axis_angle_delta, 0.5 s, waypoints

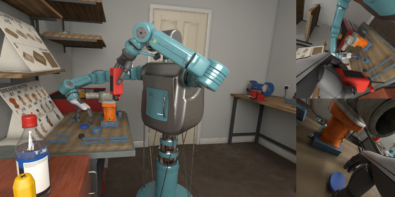R 514 -200 57, 0 0 -100, -50 87 0, 64, tips 15 7 124, 21 87 126, 4 87 126. L 504 146 324, 39 -11 -91, 21 98 -3, 36, tips 16 -20 124, 22 -72 125, 5 -71 126. Base. Camera 873 775 392, -64 -74 -19, -76 65 3

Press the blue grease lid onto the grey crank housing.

right position: 0.0 0.0 -2.3; gripper: 6.4; thumb: 0.0 0.0 0.0; index: 0.0 0.1 0.0; middle: 0.0 0.0 0.0
left position: 0.0 0.0 0.1; gripper: 2.1; thumb: 0.3 -2.7 -0.8; index: -0.1 1.8 -0.5; middle: 0.0 0.7 -0.2
base: 0.0 0.0 0.0
